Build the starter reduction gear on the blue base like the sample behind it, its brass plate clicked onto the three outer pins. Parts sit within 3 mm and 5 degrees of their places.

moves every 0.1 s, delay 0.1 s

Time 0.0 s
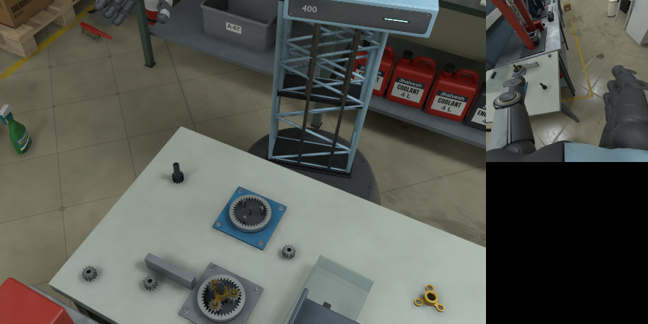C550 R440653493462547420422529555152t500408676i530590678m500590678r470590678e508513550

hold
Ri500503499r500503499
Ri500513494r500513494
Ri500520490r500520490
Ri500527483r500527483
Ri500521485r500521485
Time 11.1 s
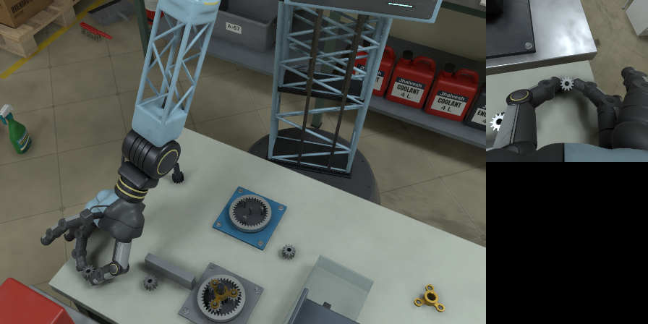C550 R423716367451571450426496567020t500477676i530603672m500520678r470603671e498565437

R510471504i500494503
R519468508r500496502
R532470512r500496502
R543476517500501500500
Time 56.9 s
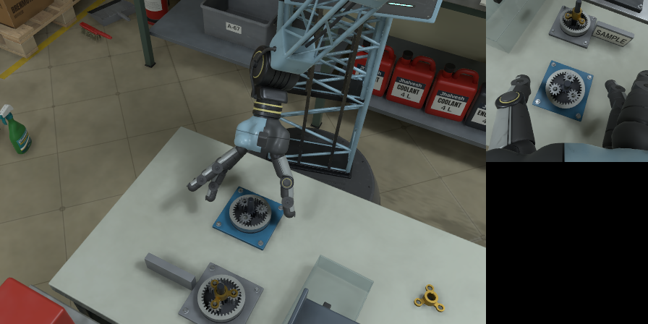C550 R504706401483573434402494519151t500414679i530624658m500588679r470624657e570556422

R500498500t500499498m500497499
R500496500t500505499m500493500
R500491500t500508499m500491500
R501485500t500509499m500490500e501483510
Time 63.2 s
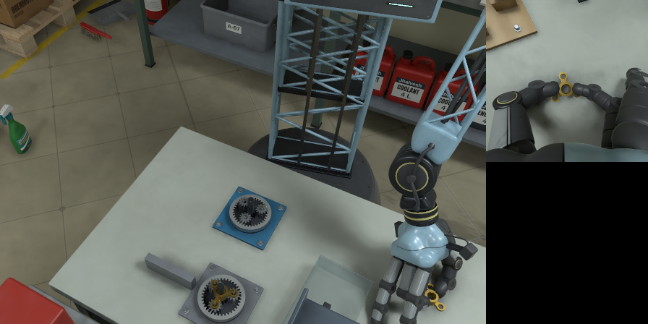C550 R591721350522582447416488447021t500475657i530610669m500519660r470617664e608561430

R501496500i500493504r500492506
R501489500
R500480500t500504498i500495502r500492505
R499470500t500503498m500495497r500496503e491474511
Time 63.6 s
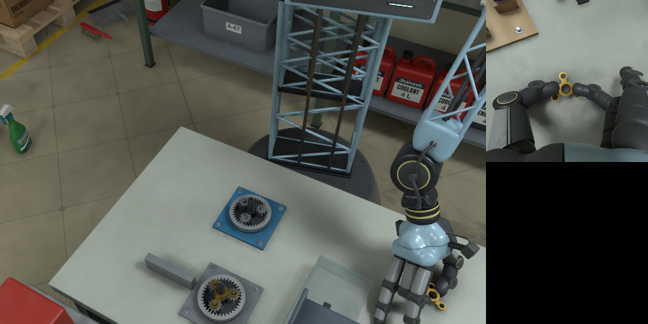C550 R592719350522582447416488447021t500475658i530601674m500519660r470611668e608559431

R498464501t500502499m500497498e490470514
R493463504i500502499m500496498e487467516
R485466508500502500500t500503499m500495498r500503498
R473474515500506500500i500501500m500494498
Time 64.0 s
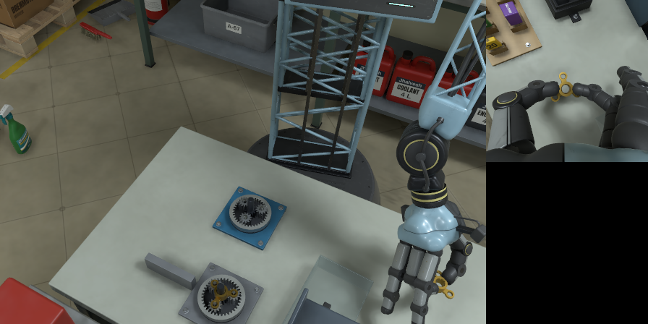C550 R591705351522582447416488447021t500475658i530598675m500519660r470607671e604547436

R464483520500510500500t500504498i500498501m500493497r500502499
R460492522500514500500i500496502e498490507
R460497522500517500500t500505498m500492497r500499501e505496505
R463500521500518500500i500497501e508499504
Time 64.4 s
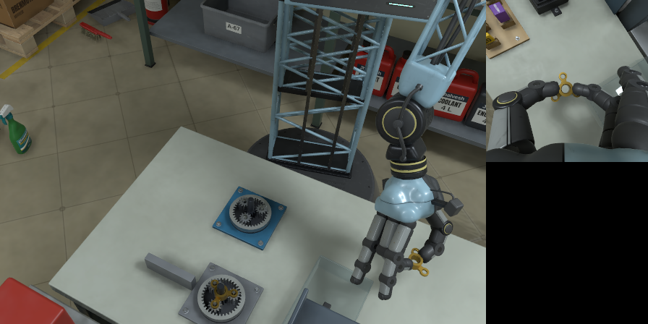C550 R576697359515581444409488460021t500475657i530598675m500519660r470609670e600539441

R466500520500518500500e509501504
R466500519500518501500e509501503
R466500519500518501500e509501502
R466501519501519500500e508503502
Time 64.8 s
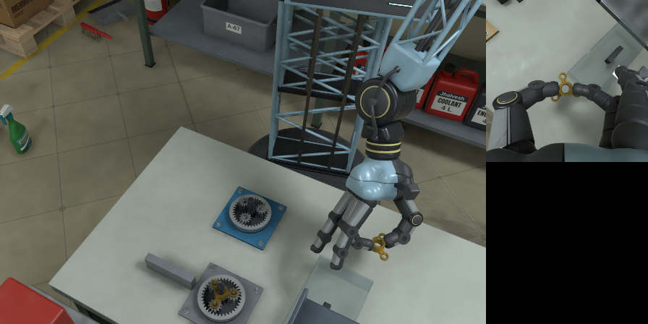C550 R561697367500581442402489485020t500475657i530595676m500519661r470608670e602538443

R466500519501519500500e507503502
R466500519500518501500e506503501
R466499519500518501500e505503499
R467500519500518501500
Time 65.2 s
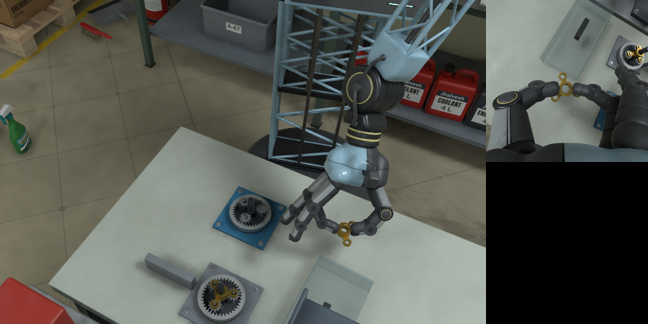C550 R544697377482582445402489515020t500475657i530595676m500519661r470608670e605539443

R466500519500518501500
R466500519500518501500
R466500519501519500500
R464500520501518500500e497505495
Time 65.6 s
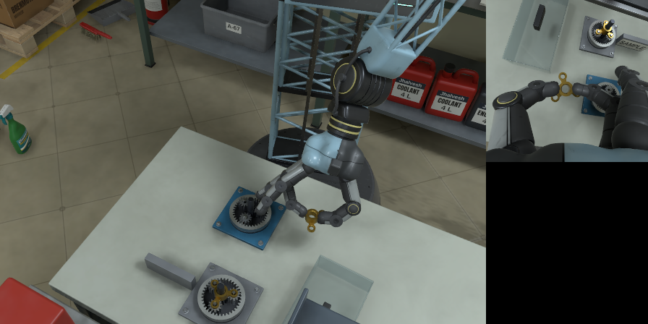C550 R531697384470581450408489537020t500475657i530595676m500519661r470608670e604540442

R461500522500517501500e496506494
R461500522500514501500e489505492
R462499521500511500500e483502491
R467501518500507500500e482503491
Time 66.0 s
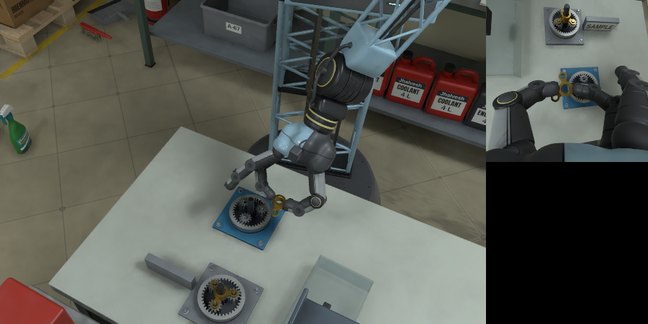C550 R515697393459582459420489559020t500475657i530595676m500519661r470608670e600542439

R475504514500504501500e484504491
R485507508e490507492
R492508505e496509492
R498506502e499507495
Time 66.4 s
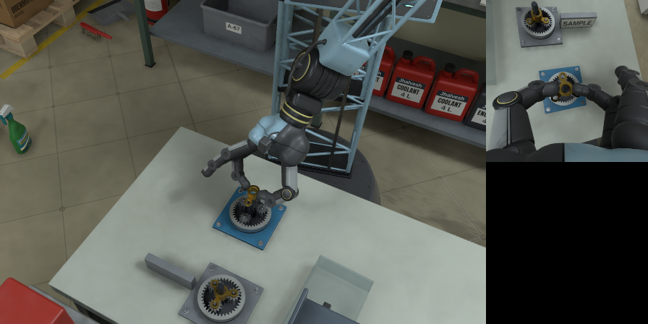C550 R503699399456581462424489564020t500475657i530595676m500519661r470608670e593543435

R500503500e500503498
R500501500e501501499
hold
hold
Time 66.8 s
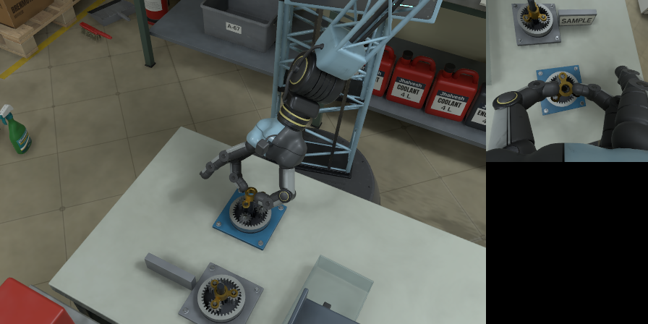C550 R503700400455581462424488564020t500475657i530595676m500519661r470608670e593545434

hold
R500502500
R500504499
R500509499501501499500
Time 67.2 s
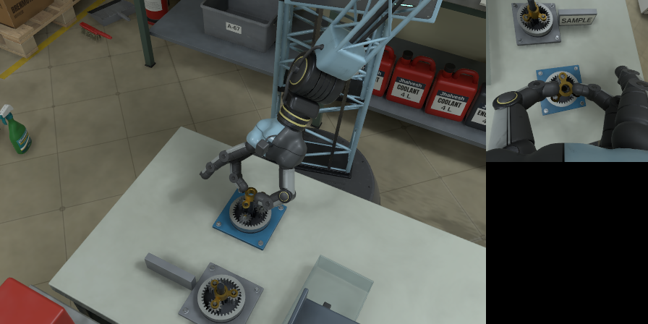C550 R503701399455581462424488564020t500475657i530595676m500519661r470608670e593546433

R500512500
R499514501e503515492
R500513500e506516492
R501513500e503515492
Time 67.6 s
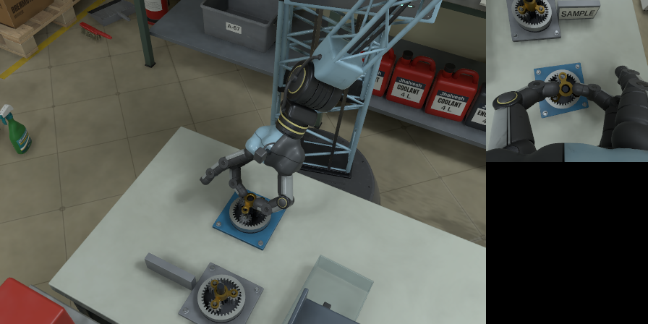C550 R503707399456582464425488565020t500475657i530595676m500519661r470608670e594552430

R500513500e501513492
R499511500e501512493
R500509500e501509495
R501505500e501506497
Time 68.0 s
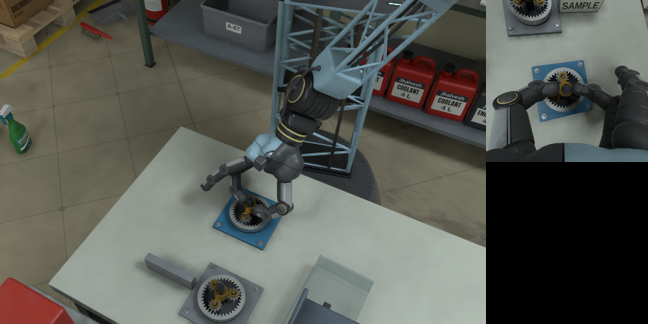C550 R502711399456582464425488565020t500475657i530595676m500519661r470608670e594556427

R500503500t500503499m500494497e500503499
Rt500502500i500504498m500495498r500502499e500501500
Ri500505498m500494497
Rt500503499m500493497
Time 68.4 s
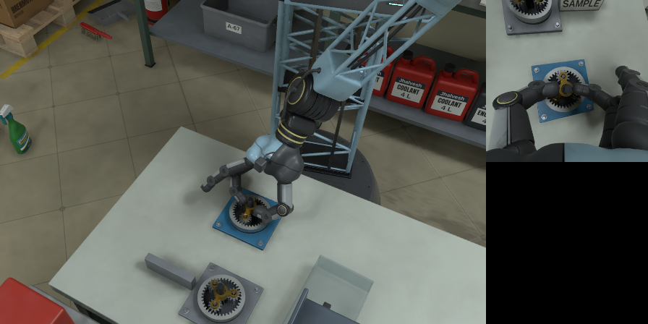C550 R503712399456582463425488565021t500475657i530597675m500519660r470610669e594557427

Rt500504499i500499500
Rt500507498i500500499m500489495
R500502500t500514494i500504498m500477487r500504497
Rt500522488i500504498m500466476r500503498
R500504501t500524486i500500501m500463473r500501499
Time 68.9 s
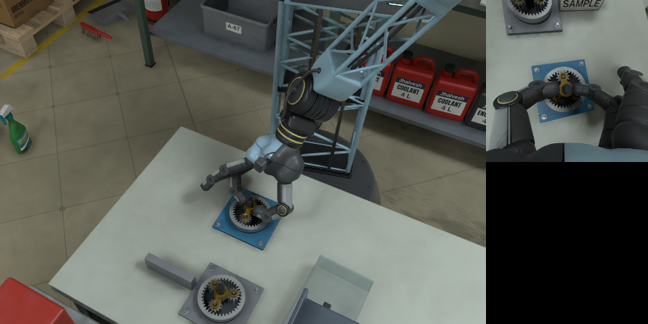C550 R503712399456582463425489565019t500476657i530599674m500519660r470609670e594557427

R500505501i500496502m500463473
R500507501i500495503r500499501
R500508501i500496502r500496502
R500509501t500524486i500497501r500495503
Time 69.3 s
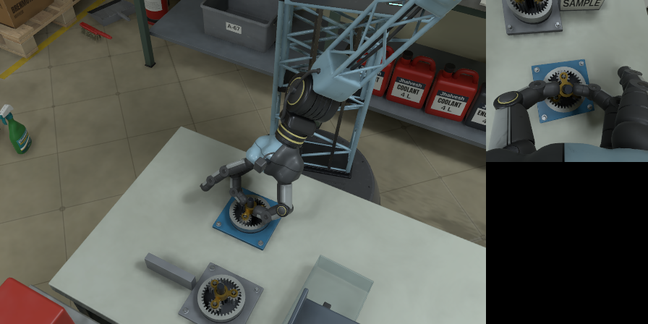C550 R503713399456582463425489565018t500477657i530598675m500519659r470610669e594557426

R500511501
R500512501501500501500r500495502
R500513501
R500514501r500496502
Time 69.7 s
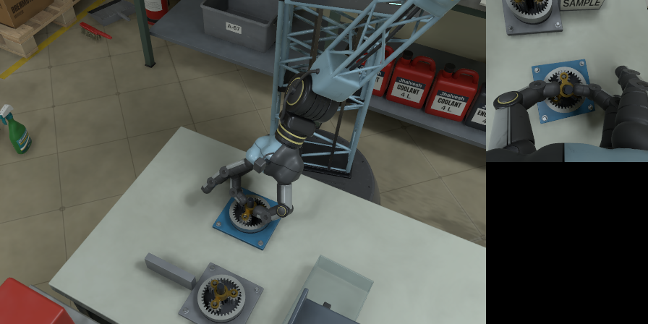C550 R503713399456582463425490565019t500477656i530595676m500519659r470602673e593557426

Ri500499500r500494503
hold
hold
R500510502
R500506502
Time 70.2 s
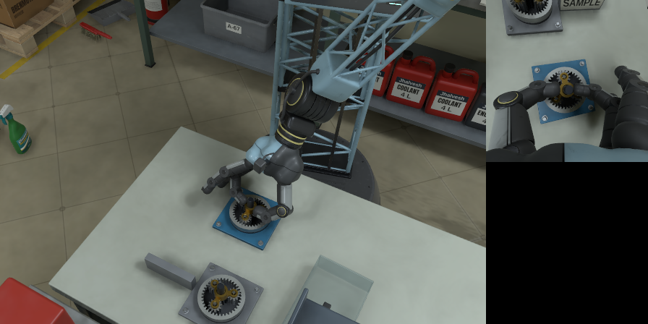C550 R503713399456582463425490565019t500477656i530594676m500519659r470596676e593557426

R500503502
R500501502
R500499501
R500498501
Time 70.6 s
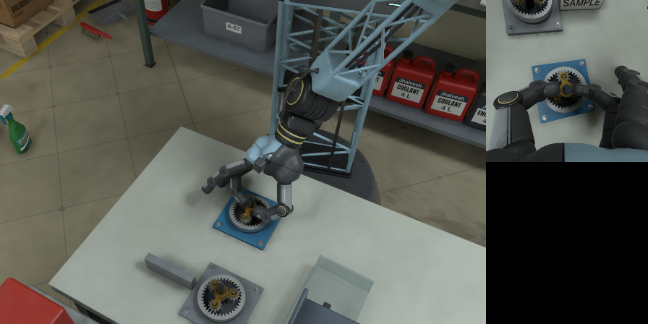C550 R503713399457582463425490565018t500477657i530594676m500519659r470596676e592557426

hold
hold
R500500500500500500500
hold
hold
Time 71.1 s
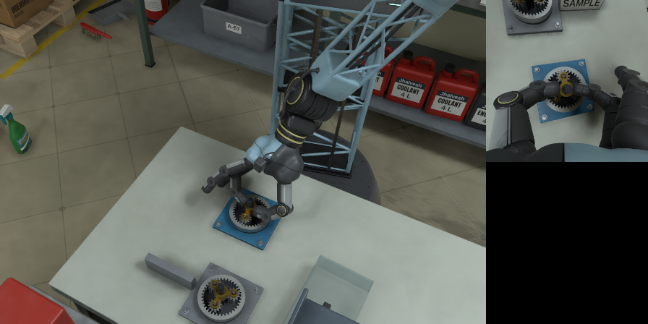C550 R503713399457582463425490565018t500477657i530594676m500519660r470596676e592556426

hold
Rt500515492m500475486
Rt500503499m500494499
Rt500499500m500499500
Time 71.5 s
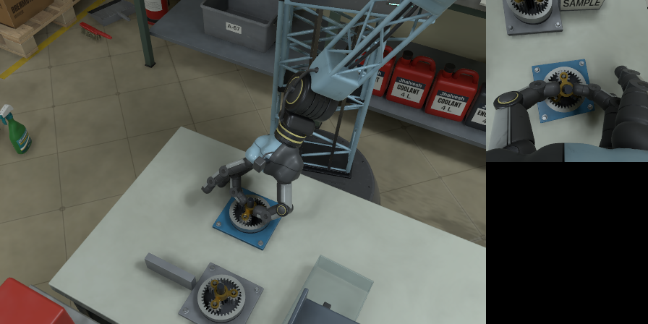C550 R503713399457582462425490565018t500477657i530594676m500518660r470596676e592556426

Rm500500499
Rt500499499
Rm500500499
Rt500496500i500504498m500503500r500504498
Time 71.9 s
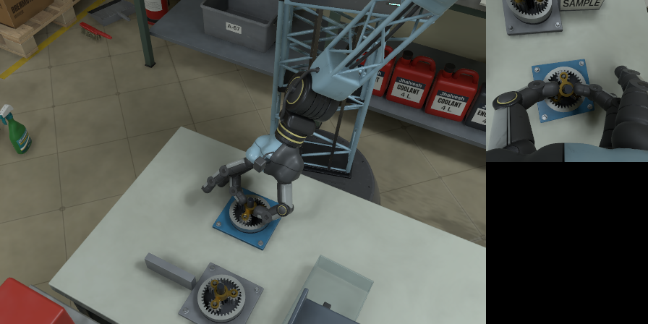C550 R503712399457582463425490565023t500475657i530594676m500521660r470596676e592556427

Rt500493500i500516492m500507499r500515492
Ri500520489m500507499r500517490
Rt500498501i500516490m500504500r500519487
Rt500501501i500515489m500500501r500514489
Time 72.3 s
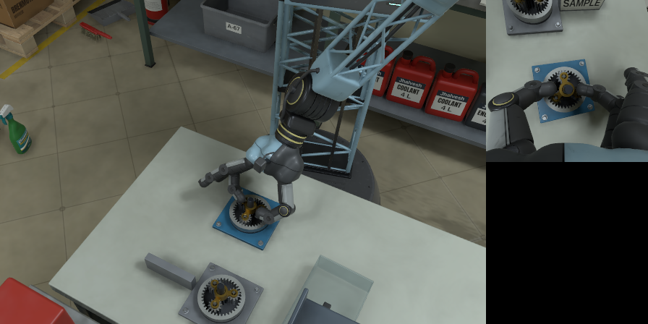C550 R503713399456582463425490565035t500469657i530610668m500527659r470610668e593557427

Ri500511492r500511492
Ri500508494m500499500r500507495
Rt500501500i500504497
hold
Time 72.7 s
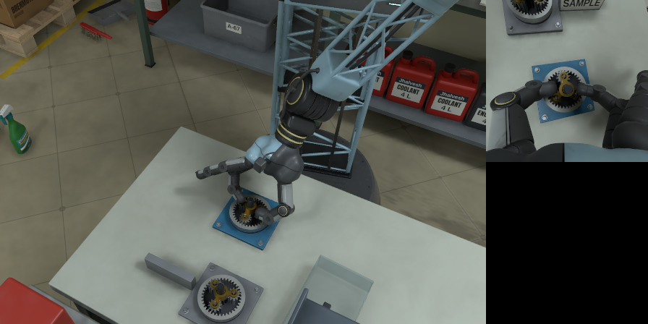C550 R503713399456582463425490565033t500471658i530623658m500527660r470624657e593557426

hold
R500497501t500497500m500503500r500502498
R500494501501500501500t500494500m500507500r500502498
R500488501t500491503m500510503
R501482501t500489508m500511508
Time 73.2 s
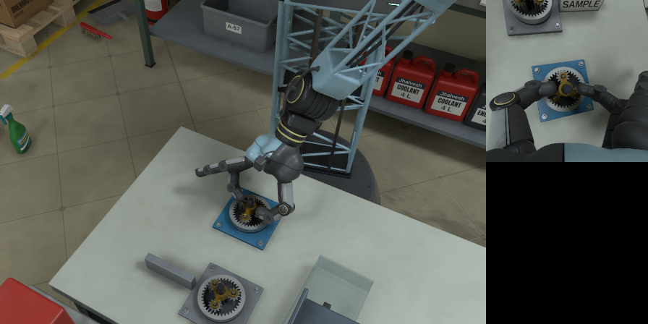C550 R503711399456582463425489565037t500469658i530625657m500529660r470623659e593556427

R502474503t500491509m500508509
R504467506e504469523
R509465510
R512467513
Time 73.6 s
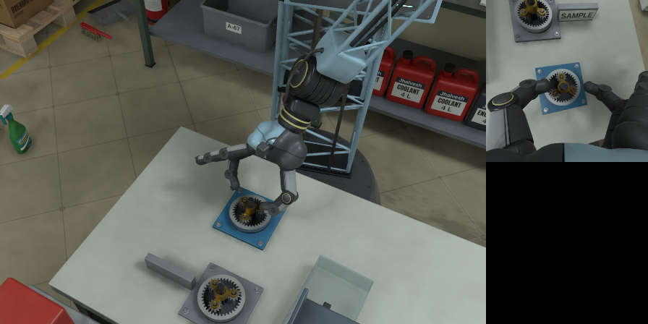C550 R504701401456582463425488565060t500458667i530625657m500541669r470623659e594545434

R512473514
R511481513
R509489511
R507494508
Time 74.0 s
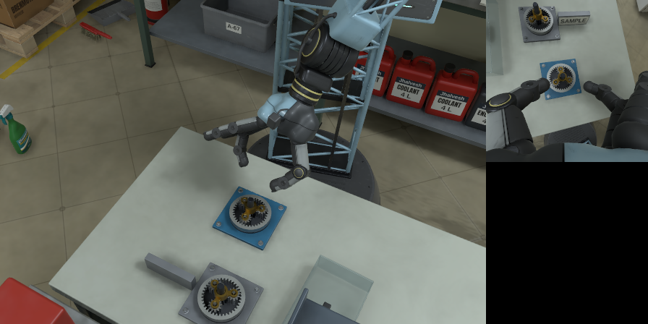C550 R509689406456582463425489565061t500457668i530625657m500541670r470623659e597533445

R504497504
hold
R500500501
hold
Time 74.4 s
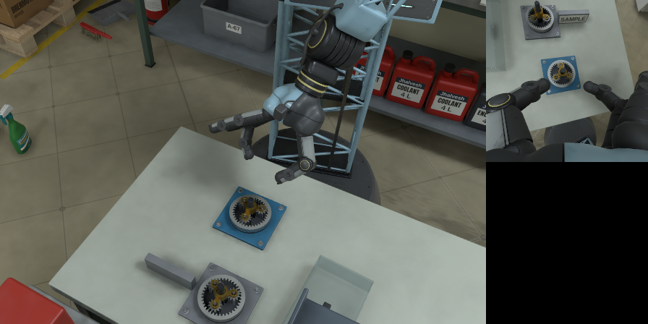C550 R511687409456582464425488565060t500457668i530625657m500541670r470623659e599531448

hold
hold
hold
hold
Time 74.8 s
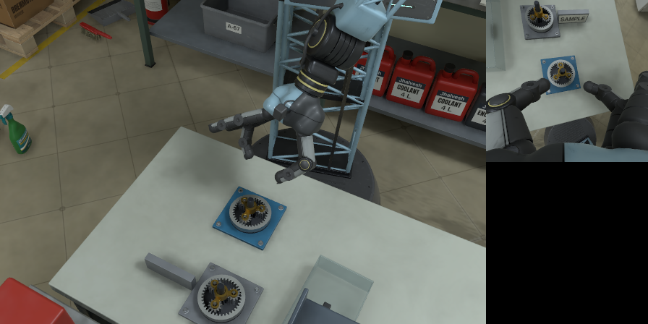C550 R511687409456582464425488565060t500457668i530625657m500541670r470623659e599531448

hold
hold
hold
hold
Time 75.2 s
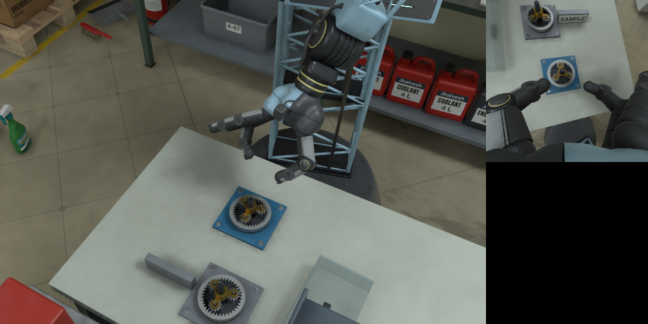C550 R511687409456582464425488565060t500457668i530625657m500541670r470623659e599531448

done
